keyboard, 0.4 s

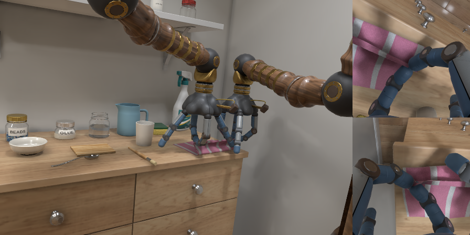R 247 264 1032, 0 100 -1, -99 0 16, 0, tips 0 -9 163, 116 0 177, 0 10 162, -115 0 177. L 97 262 933, 0 100 0, 28 0 -96, 0, tips 0 8 163, 129 0 171, 0 -10 163, -126 0 172. Camera 295, 2 18 98, 100 -9 0

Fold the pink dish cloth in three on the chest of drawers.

R> a7 f9 w9 thumb 0 -2 1 middle 0 1 1 L> a7 f10 w9 q2 middle 0 -1 1 ring 2 0 1
